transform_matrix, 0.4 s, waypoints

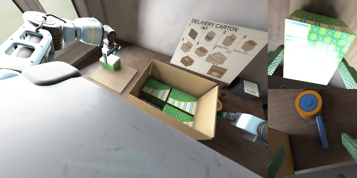R 423 -270 202, 50 -1 -87, -1 -100 0, 110. L 570 512 91, 0 21 -98, -100 -1 0, 100. Base. Head 31 57. Camera 147 36 573, 46 28 -84, 51 -86 0
right matrix: 0.867 -0.010 0.498 0.423 -0.007 -1.000 -0.007 -0.270 0.498 0.003 -0.867 0.202; gripper: 0.110
left matrix: 0.011 -1.000 -0.002 0.570 -0.978 -0.011 0.209 0.512 -0.209 0.000 -0.978 0.091; gripper: 0.100
base: 0.000 0.000 0.000
head: 0.535 1.001

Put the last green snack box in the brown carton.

right matrix: 0.867 -0.010 0.498 0.423 -0.007 -1.000 -0.007 -0.270 0.498 0.002 -0.867 0.202
left matrix: 0.009 -1.000 -0.007 0.502 -0.978 -0.010 0.209 0.466 -0.209 0.005 -0.978 0.182; gripper: 0.095
